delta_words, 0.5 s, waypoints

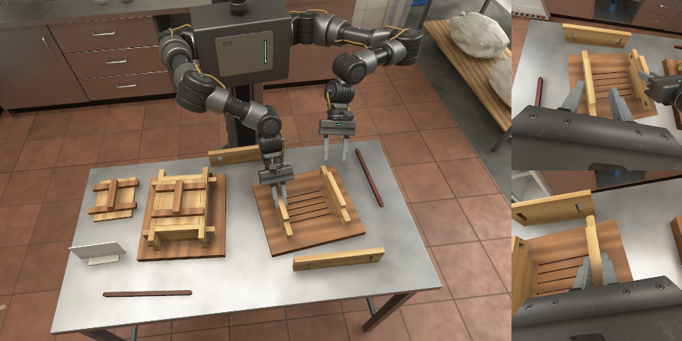R 53 952 572, 16 70 -70, -97 -1 -23, 18. L 232 848 682, -6 71 -70, -100 0 8, 47. Base. Camera 1849, -3 80 60, 100 3 0

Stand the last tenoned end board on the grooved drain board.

R left 1 down 4 away 1 tipnear 1 tipright 1 close 18 L right 0 B500500500
